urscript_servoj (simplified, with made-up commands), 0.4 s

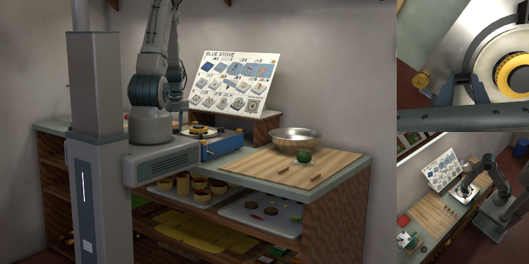R joints -28 27 4 130 -5 25 -10, 381 194 100, -1 -1 -100, 72 -69 0, 28. Torso joints 516. Base. Camera -896 -1044 508, 73 64 -23, 66 -75 0
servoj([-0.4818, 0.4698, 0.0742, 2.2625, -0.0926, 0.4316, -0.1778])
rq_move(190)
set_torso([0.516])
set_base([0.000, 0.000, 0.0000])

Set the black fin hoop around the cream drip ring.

servoj([-0.4706, 0.4712, 0.0822, 2.2662, -0.0862, 0.4201, -0.1870])
rq_move(156)
set_base([0.000, 0.000, 0.0002])
